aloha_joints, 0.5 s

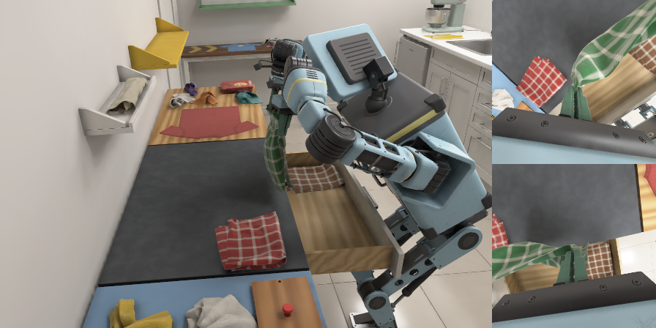R joints 152 51 -79 112 107 -108 64, 455 -249 1085, 24 -3 -97, -1 -100 3, 4. L joints 148 15 -74 97 -76 106 -154, 454 17 1086, 23 -2 -97, -84 -51 -19, 3. Torso joints 305. Base. Camera 629 1204 1600, -4 -88 -46, -100 7 -4
[2.590, 0.260, -1.297, 1.686, -1.328, 1.844, -2.687, 0.03, 2.660, 0.893, -1.381, 1.951, 1.870, -1.894, 1.117, 0.04, 0.305, 0.000, 0.000, 0.000]

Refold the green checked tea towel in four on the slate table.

[2.602, 0.277, -1.306, 1.695, -1.319, 1.837, -2.796, 0.00, 2.664, 0.902, -1.377, 1.948, 1.871, -1.901, 1.106, 0.01, 0.303, 0.000, 0.000, 0.000]
